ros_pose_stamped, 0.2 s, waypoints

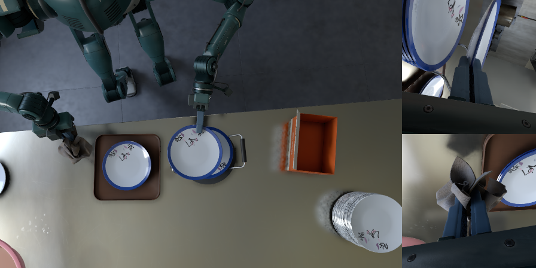R 462 -210 961, 31 -3 -95, 7 100 -1, 7. L 562 222 961, 87 -37 -32, 29 -12 95, 3. Base. Camera 716 199 2000, -13 2 -99, 29 96 -2
right_pose: {position: {x: 0.4615, y: -0.2097, z: 0.9608}, orientation: {x: 0.036, y: 0.987, z: -0.011, w: 0.155}}
right_gripper: {position: 0.0070}
left_pose: {position: {x: 0.5619, y: 0.2219, z: 0.9606}, orientation: {x: 0.676, y: 0.448, z: 0.324, w: 0.487}}
left_gripper: {position: 0.0027}
base: {forward: 0.0000, left: 0.0000, turn_left: 0.000}

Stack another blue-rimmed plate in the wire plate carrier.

right_pose: {position: {x: 0.4614, y: -0.2099, z: 0.9609}, orientation: {x: 0.036, y: 0.987, z: -0.011, w: 0.155}}
right_gripper: {position: 0.0060}
left_pose: {position: {x: 0.5672, y: 0.2497, z: 0.9601}, orientation: {x: 0.662, y: 0.466, z: 0.339, w: 0.479}}
left_gripper: {position: 0.0003}
base: {forward: 0.0000, left: 0.0002, turn_left: 0.000}
